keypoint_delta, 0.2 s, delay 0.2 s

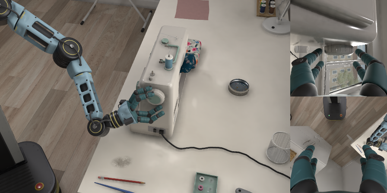R -495 549 691, 0 100 0, 86 0 52, 112, tips 19 -66 131, 19 66 131, -19 66 131, -19 -66 131. L 17 837 834, 91 -35 23, -38 -92 10, 78, tips 18 47 131, 19 -47 131, -19 -46 131, -19 46 132. Camera 1073, -1 70 72, 100 2 0

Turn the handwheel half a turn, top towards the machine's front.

R500500500500500500500500500 L493468502547565488486571503t500500500i500500500m500500500r500500500
